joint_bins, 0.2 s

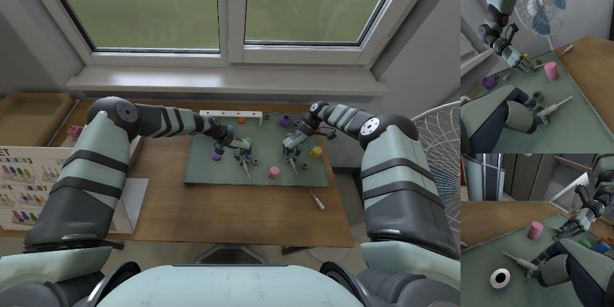R joints 94 22 18 50 -19 -81 -90, 488 -238 781, -41 -10 -91, -21 98 -1, 2, tips 13 29 105, 13 50 105, 6 37 62, -8 34 55. L joints 98 5 36 73 -9 -34 -56, 478 -53 782, -40 -13 -91, -31 95 0, 1, tips 13 -29 104, 13 -48 105, 5 -37 61, -8 -34 54. Torso joints 680. Base. Head 0 57. Camera 125 -1 1399, 54 0 -84, 0 -100 0

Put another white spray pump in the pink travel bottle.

129 128 128 129 128 128 128 1 129 129 128 128 127 128 128 128 126 129 128 126 128 128 128 128 128 127 128 0 128 128 129 128 128 128 128 128 127 128 128 128 128 128 128 128 128 128
